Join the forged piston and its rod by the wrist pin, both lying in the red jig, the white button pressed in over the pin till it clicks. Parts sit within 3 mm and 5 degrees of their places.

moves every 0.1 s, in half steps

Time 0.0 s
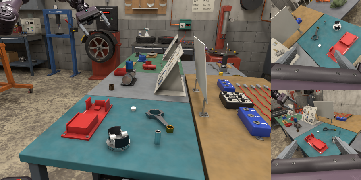C520 R394521383573528562564504423110e289549321 L457513497558566452420536452110e339468545

R496498500 L496498500
B502503500
L498498498 B509509500
R500500500 B518519500
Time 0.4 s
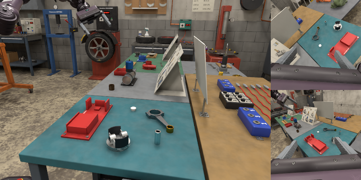C520 R396521383573527562564504423110e291549321 L459512498559565452420536452110e341468546

R508502501 B526528500
B533535500
B539540500
B542544500
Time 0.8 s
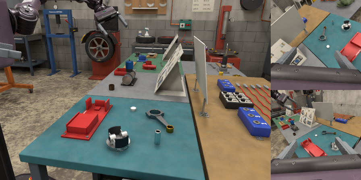C520 R419521391573528562564504423110e310549328 L481513506558566452420536452110e361468553

B543545500
B542544500
B539542500
B535537500
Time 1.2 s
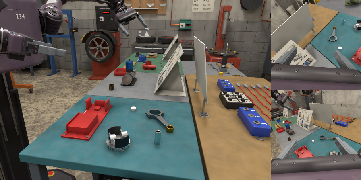C520 R444522401573528562564504423110e335549337 L507514515558566452420535452110e386468562

B529531500
B522523500
B513514499
hold
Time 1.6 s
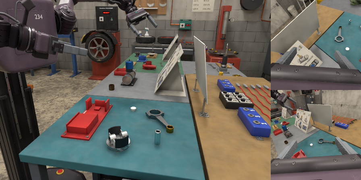C520 R456522405573528562564504423110e349549343 L519514519558566452420535452110e399468567

hold
hold
hold
hold
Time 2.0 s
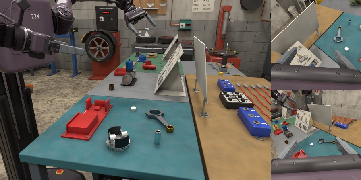C520 R454521404573528562564504423110e349549342 L517513519558566452420536452110e399468567

hold
hold
hold
hold
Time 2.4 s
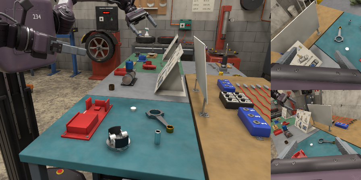C520 R454521404573528562564504423110e349549342 L517513519558566452420536452110e400468567

hold
R497506488498502502500
R496514476495504507500
R492524457487508511500
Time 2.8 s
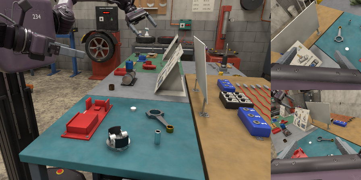C520 R454524401574532559562504421110e348547342 L518513519558566452420536452110e400468567

R486536435481514516500
R484548419480516520500
R483556409478518522500
R483560407476518522500
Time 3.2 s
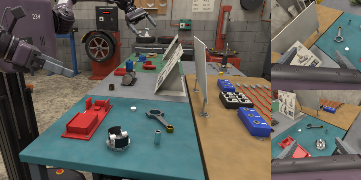C520 R451535382574552543551499414110e341539338 L517513519558566452420536452110e400468567

R481562407476518522500e462444483
R481562409476518522500e466442483
R482562411476518520500e479458490
R482560417478516520500
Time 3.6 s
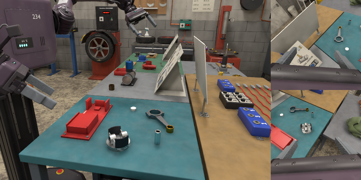C520 R448549362568570523540491409110e334529335 L517513519558566452420536452110e400468567

R483556425482514518500
R486546439485512513500
R488536455489508511500
R491522469491506507500
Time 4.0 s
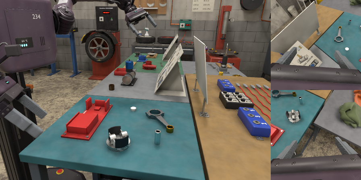C520 R446558350562578510535485407110e333525334 L517513519558566452420536452110e400468567

R494514480494504505500
R495506492
hold
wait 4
R496498500
